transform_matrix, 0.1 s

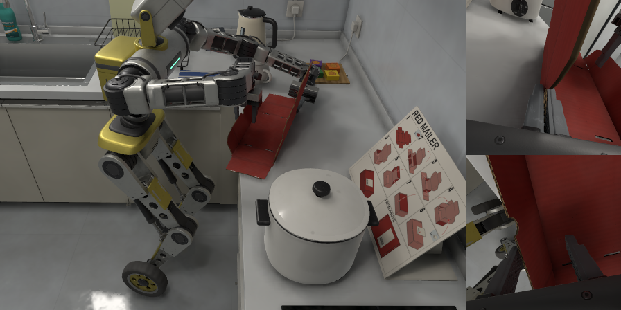R 324 116 67, 5 2 -100, 99 -9 5, 55. L 495 250 56, -12 -96 -24, -99 9 11, 2. Base. Camera 573 -1060 896, -18 74 -64, 97 26 2
right matrix: 0.087 0.995 0.053 0.324 0.996 -0.089 0.018 0.116 0.023 0.052 -0.998 0.067; gripper: 0.055
left matrix: 0.088 -0.989 -0.117 0.495 -0.253 0.091 -0.963 0.250 0.963 0.114 -0.243 0.056; gripper: 0.002
base: 0.000 0.000 0.000

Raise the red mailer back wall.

right matrix: 0.087 0.995 0.051 0.325 0.996 -0.088 0.017 0.117 0.022 0.049 -0.999 0.074
left matrix: 0.078 -0.991 -0.108 0.497 -0.276 0.083 -0.957 0.251 0.958 0.105 -0.267 0.049; gripper: 0.000
